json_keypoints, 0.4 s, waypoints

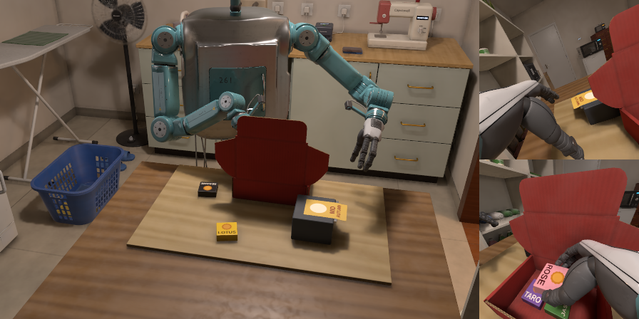R 411 72 126, 19 65 -74, 96 -29 0, 54, tips 16 11 124, 21 79 126, 4 79 125. L 523 312 165, 27 -40 -88, -94 11 -33, 96, tips 15 12 123, 21 -105 124, 4 -106 125. Base. Camera 1666 -152 834, -87 9 -49, 10 99 0
{"right": {"points": [387.5, -5.5, 215.0, 375.6, 82.7, 126.5, 445.9, 61.3, 126.2], "thumb": [15.7, 10.7, 124.2], "index": [21.3, 78.9, 125.6], "middle": [4.1, 79.5, 125.5]}, "left": {"points": [491.3, 359.8, 270.0, 469.1, 318.3, 145.3, 577.7, 305.9, 184.1], "thumb": [15.2, 12.0, 123.1], "index": [21.1, -105.4, 124.3], "middle": [3.9, -105.9, 125.1]}, "base": [0.0, 0.0, 0.000]}

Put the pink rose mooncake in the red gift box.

{"right": {"points": [396.0, 34.0, 212.3, 392.9, 116.8, 120.5, 449.0, 97.8, 120.6], "thumb": [16.6, 21.8, 123.3], "index": [20.9, 71.4, 124.9], "middle": [4.0, 75.8, 124.0]}, "left": {"points": [491.5, 360.4, 270.3, 468.9, 318.3, 145.8, 577.6, 305.6, 184.5], "thumb": [15.7, 12.4, 122.5], "index": [21.0, -105.4, 124.4], "middle": [3.9, -106.1, 125.1]}, "base": [-0.1, 0.2, 0.000]}
